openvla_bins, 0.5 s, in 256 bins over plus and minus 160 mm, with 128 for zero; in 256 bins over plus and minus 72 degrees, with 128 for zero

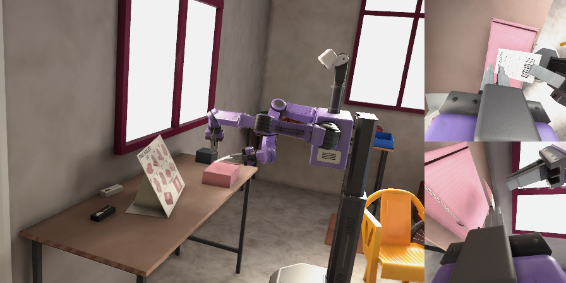R 115 84 2172, -85 4 52, -15 -97 -17, 0. L 15 44 2173, 1 84 54, 96 15 -24, 12. Base. Camera 731, 9 -97 -23

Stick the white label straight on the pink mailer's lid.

122 147 142 127 130 122 0 134 155 153 128 128 128 33 128 128 128
